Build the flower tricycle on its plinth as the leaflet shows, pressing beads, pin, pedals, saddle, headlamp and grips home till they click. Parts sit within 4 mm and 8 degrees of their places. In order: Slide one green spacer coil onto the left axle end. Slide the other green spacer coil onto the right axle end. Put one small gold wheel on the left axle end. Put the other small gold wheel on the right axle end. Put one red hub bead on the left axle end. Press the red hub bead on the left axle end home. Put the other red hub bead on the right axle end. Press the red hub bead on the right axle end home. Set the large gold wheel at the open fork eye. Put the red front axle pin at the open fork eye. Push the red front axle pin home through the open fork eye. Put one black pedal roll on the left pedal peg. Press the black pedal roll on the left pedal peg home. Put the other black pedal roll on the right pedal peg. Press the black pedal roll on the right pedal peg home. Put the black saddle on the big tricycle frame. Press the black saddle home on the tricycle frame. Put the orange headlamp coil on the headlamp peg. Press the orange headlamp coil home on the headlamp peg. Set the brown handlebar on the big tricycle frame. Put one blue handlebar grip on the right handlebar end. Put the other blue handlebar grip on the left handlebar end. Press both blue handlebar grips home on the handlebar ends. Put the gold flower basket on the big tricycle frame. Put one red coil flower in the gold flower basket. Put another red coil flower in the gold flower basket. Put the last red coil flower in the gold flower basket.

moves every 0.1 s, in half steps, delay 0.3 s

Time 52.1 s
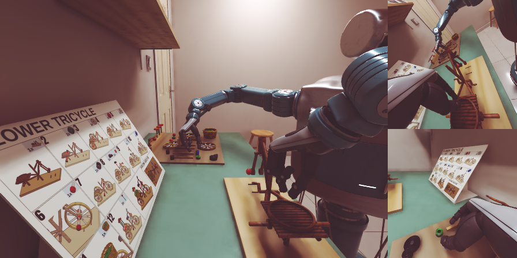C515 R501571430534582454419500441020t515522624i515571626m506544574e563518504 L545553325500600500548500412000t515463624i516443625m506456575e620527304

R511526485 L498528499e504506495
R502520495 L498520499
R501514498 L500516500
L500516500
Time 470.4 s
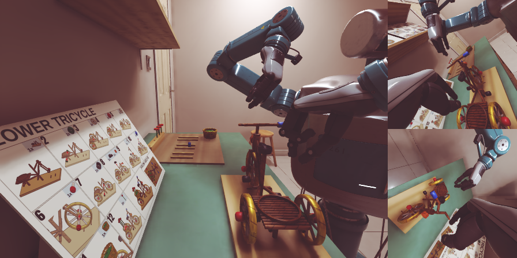C515 R537516375457585529482523404016t515525624i515569626m506543574e527490444 L547533323481597518549525416000t515463624i516443626m506456574e632514293

R447528557493536486500
R448532560494536489500
R449534563496536489500e509540561
R450536565495538491500
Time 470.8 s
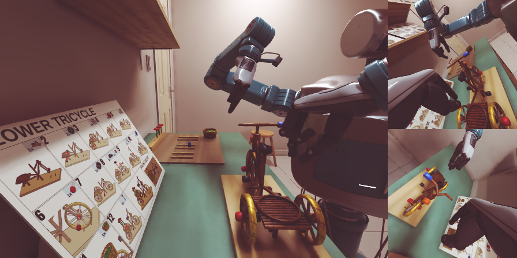C515 R527522387476592532462521410016t515525624i515569626m506543574e526499457 L547533323481597518549525416000t515463624i516443626m506456574e632514293

R451538568494538493500
R453542569497538497500
R454542571499538497500
R455542574500538500500
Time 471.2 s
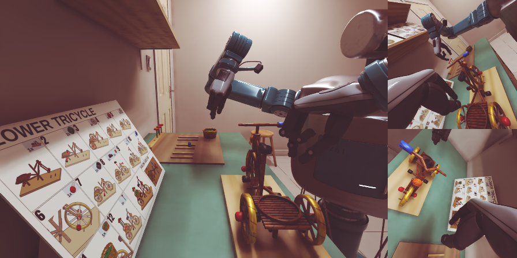C515 R517530401491594532441521422016t515525624i515569626m506543574e529509469 L547533323481597518549525416000t515463624i516443626m506456574e632514293

R458542578501538503500
R462542577504538506500
R465540576507538508500
R470540576508536510500
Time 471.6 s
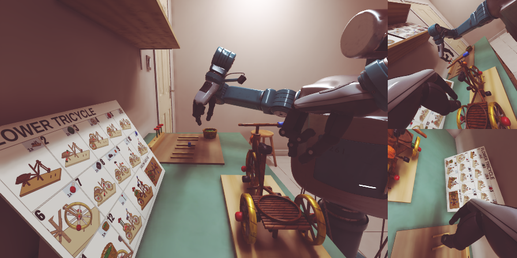C515 R509538414501595533423521439016t515525624i515569626m506543574e532516477 L547533323481597518549525416000t515463624i516443626m506456574e632514293

R472538575510534511500
R475538574514534513500
R478538573517532516500e527526523
R481538570517530516500e526526521
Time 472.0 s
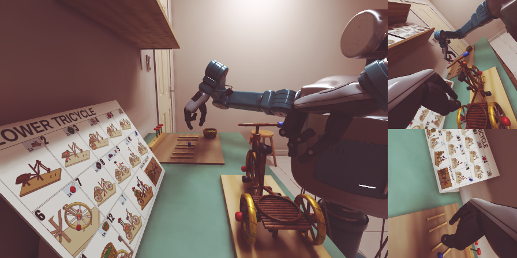C515 R501547433505593537408518466016t515525624i515569626m506543574e540526488 L547533323481597518549525416000t515463624i516443626m506456574e632514293

R483538567519530515500e525520518
R486538564521528516500e522514514
R489538557519524515500
R490542546516520514500
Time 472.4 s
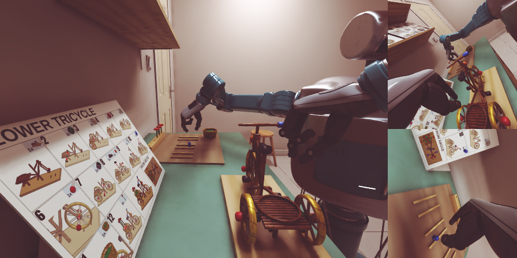C515 R497554447504589545401511487016t515525624i515569626m506543574e544530492 L547534323481597518549525416000t515463624i516443626m506456574e632514293

R493538530511514509500
R497530516506508505500
R498518508
hold
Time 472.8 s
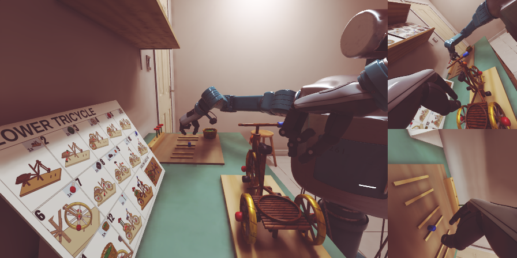C515 R495562458504583556400502505016t515525624i515569626m506543574e548532495 L547534323481597518549525416000t515463624i516443626m506456574e632514293

R500502500
hold
hold
hold
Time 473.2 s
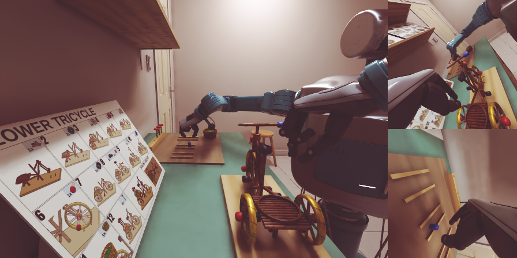C515 R495566460504582557400500507016t515525624i515569626m506543574e549532495 L547533323481597518549525416000t515463624i516443626m506456574e632514293

R500506500
R501514498
R501526498
R499534497
R500534500
R500530500
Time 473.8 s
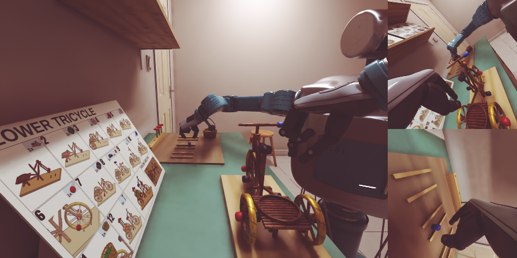C515 R495568460504582557400500507016t515525624i515569626m506543574e549532495 L547533323481597518549525416000t515463624i516443626m506456574e632514293

R500520500
R500512500
hold
R500502500
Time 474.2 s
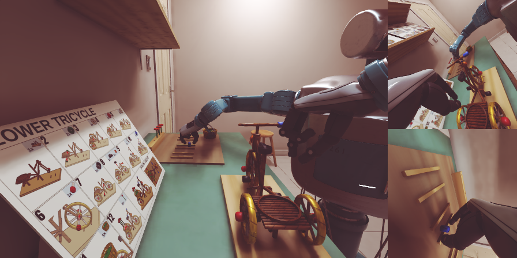C515 R495575459504582557400500507016t515525624i515569626m506543574e550532496 L547533323481597518549525416000t515463624i516443626m506456574e632514293

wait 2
Rt500503500i500497500
Rt500505500i500494500
Rt500505500
Rt500504500i500494500
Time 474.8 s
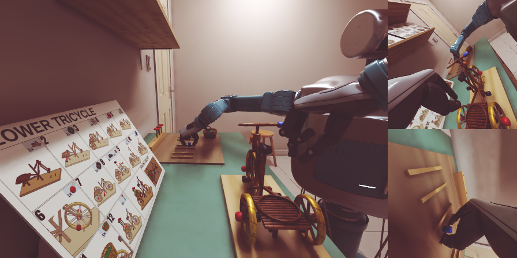C515 R495575459504582557400500507016t515525624i515568626m506543574e550532496 L547533323481597518549525416000t515463624i516443626m506456574e632514293

Rt500504500i500494500
Rt500504500i501494500
Rt500504500i501494500
Rt499501499i500497499
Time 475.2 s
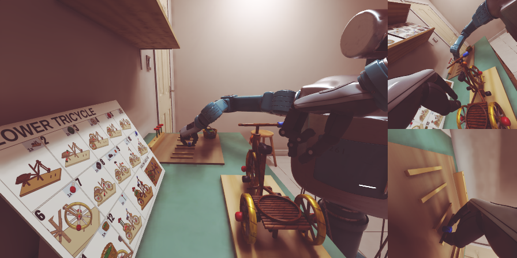C515 R495575459504582557400500507008t515530624i516562626m506543574e550532496 L547533323481597518549525416000t515463624i516443626m506456574e632514293

Rt500505498i501493497m500500499
Rt501510497i502489496m500500497
Rt502514496i502488496
R500494500m500500497
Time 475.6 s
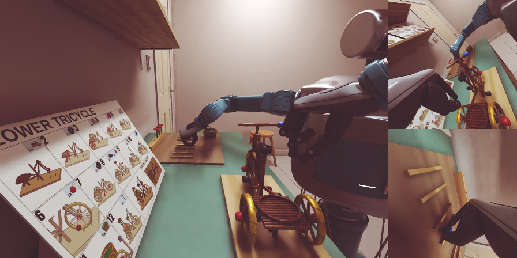C515 R495575459504582557400500507004t515532624i516558626m506543574e550532496 L547533323481597518549525416000t515463624i516443626m506456574e632514293

R500486500i501488496m500500497
R501474498t501511497i501490496m500500497
R500466496498498499500t501507498i501494498m500500497e499504497
R501462487494494495500t501505499i501495499m500500497e497508497
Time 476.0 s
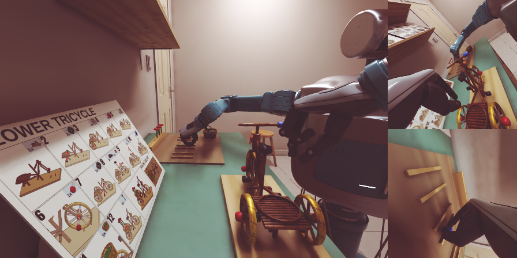C515 R495574459504582557400500507002t515533624i516557625m506544570e550532496 L547533323481597518549525416000t515463624i516443626m506456574e632514293

R500464480492488490500m500500497
R501472470488484483500i501494498m500500497
R500480461483480479500
R501484454480478477500
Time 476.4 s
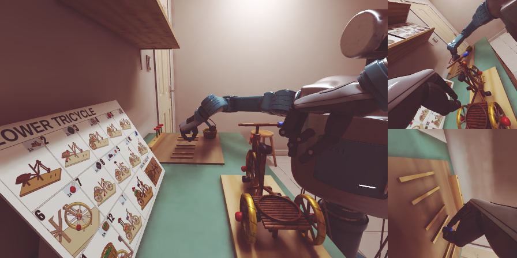C515 R495568457505584555400503504003t515533624i516558626m506544567e549532495 L547534323481597518549525416000t515463624i516443626m506456574e632514293

R503484451479476479500
R504484447479476479500
R505484445479476479500
R504484443479476479500
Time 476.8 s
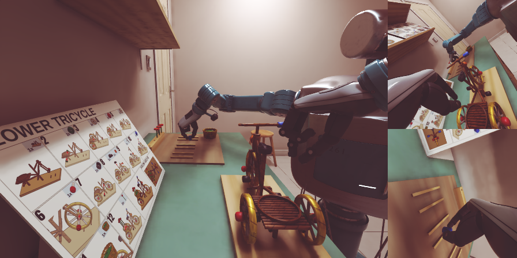C515 R495563447510589544403518485003t516532624i516557625m506544565e546531493 L547533323481597518549525416000t515463624i516443626m506456574e632514293

R505484441479476479500
R506482439479476479500
R509482438479476479500
R509482436479476479500
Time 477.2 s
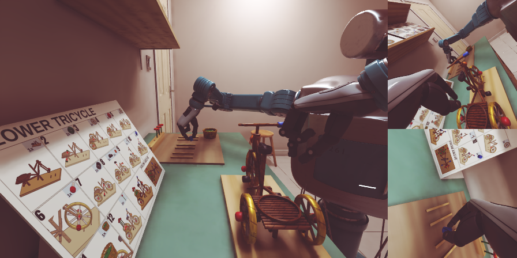C515 R497560436517593534410528468003t516532624i516557625m506544565e543529491 L547533323481597518549525416000t515463624i516443626m506456574e632514293

R509482436479476479500t501507498
R512482435479478479500i500496498
R514482436479478479500
R515480439479476479500
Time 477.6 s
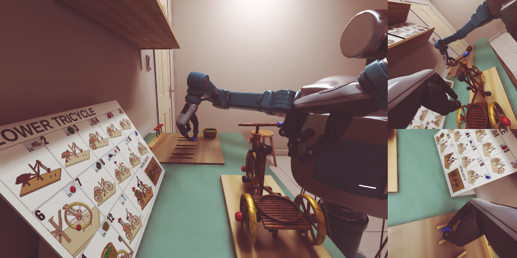C515 R499556422526594523422534448003t516532624i516557625m506544565e538525486 L547533323481597517549525416000t515463624i516443626m506456574e632514293

R515480439476476480500t501505499i501495499
R515478439476478480500i501494499
R516478441476480480500t501506499e483482475
R517476444474480479500t501505498e485484475
